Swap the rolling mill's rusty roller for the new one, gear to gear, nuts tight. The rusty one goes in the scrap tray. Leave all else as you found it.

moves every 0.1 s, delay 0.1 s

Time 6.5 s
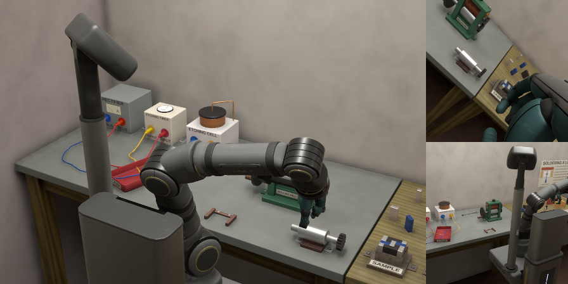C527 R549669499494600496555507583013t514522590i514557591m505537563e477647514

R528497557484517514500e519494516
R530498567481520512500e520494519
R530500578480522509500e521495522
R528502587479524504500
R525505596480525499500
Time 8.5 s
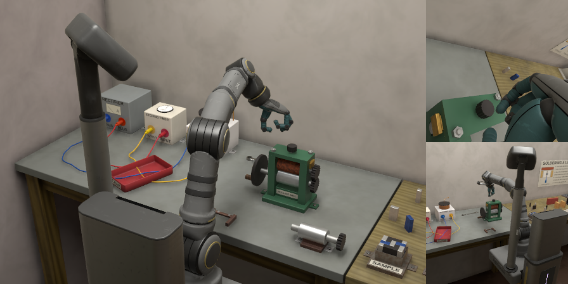C527 R545682630500600499600500507013t514522590i514557591m505537563e498647551

R499500502
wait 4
R501500499
R501500498
hold
hold
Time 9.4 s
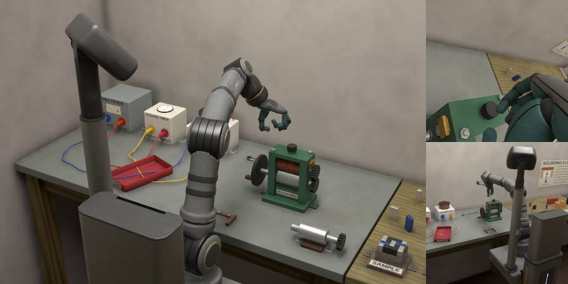C527 R544682630500600500600500507013t514522590i514557591m505537563e498647551

hold
R501502500500493500500
R501505500500485500500t500503499i500497499m500500499
R501508500500479500500t500500501i499500500m501500500
R501509500500477500500t500503499i500497499m500500499
R501511501500477500500t500499501i500500501m500500501
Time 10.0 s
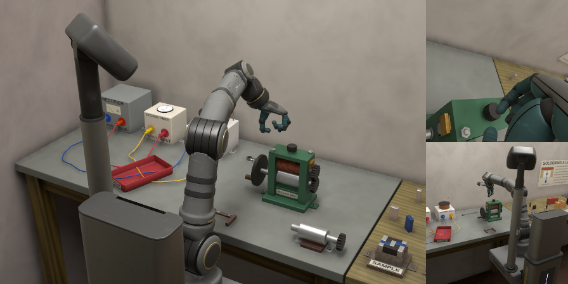C527 R545684630500600500598500519011t514523590i514556591m505537562e497646548

R502514501500478500500
R502521500501482500500
R501526500501487500500
R501527500
R500525500500497500500
